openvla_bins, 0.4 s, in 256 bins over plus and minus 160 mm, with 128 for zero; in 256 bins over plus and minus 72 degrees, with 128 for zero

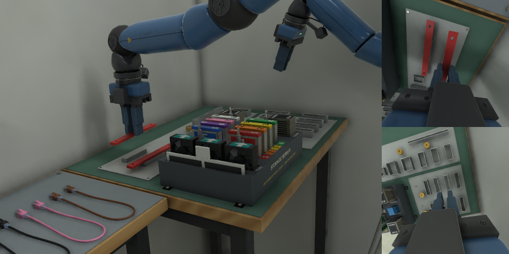R 268 -183 1134, -21 86 48, 60 -27 75, 13. L -146 6 974, 6 95 29, -87 -9 49, 17. Base. Camera 352, -7 -95 -29

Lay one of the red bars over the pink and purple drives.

126 100 120 128 128 128 35 126 101 120 128 128 128 0 128 128 128
